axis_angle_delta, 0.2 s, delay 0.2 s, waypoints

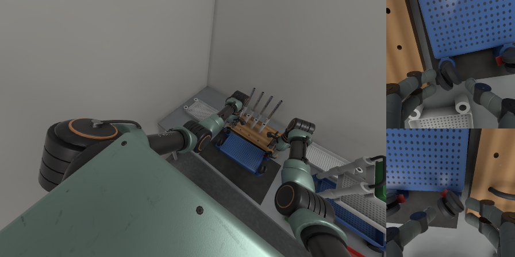R 624 -121 96, 0 0 -100, 100 7 0, 39, tips 0 -28 145, 12 28 147, -12 27 146. L 629 153 96, 0 0 -100, -96 29 0, 39, tips 0 29 146, 12 -28 147, -12 -27 147. Base. Head 37 55. Camera 113 44 768, 45 35 -82, 61 -79 0

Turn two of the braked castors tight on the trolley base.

right position: 0.0 0.0 -0.3; rotation: 0.01 -0.01 1.00 35.6; gripper: 3.8; thumb: 0.0 0.1 0.0; index: 0.0 0.0 0.0; middle: 0.0 0.0 0.0
left position: 0.0 -0.1 -0.2; rotation: 0.00 0.00 1.00 35.9; gripper: 4.0; thumb: 0.0 0.1 0.0; index: 0.0 0.0 0.0; middle: 0.0 0.0 0.0
base: 0.0 0.0 0.0
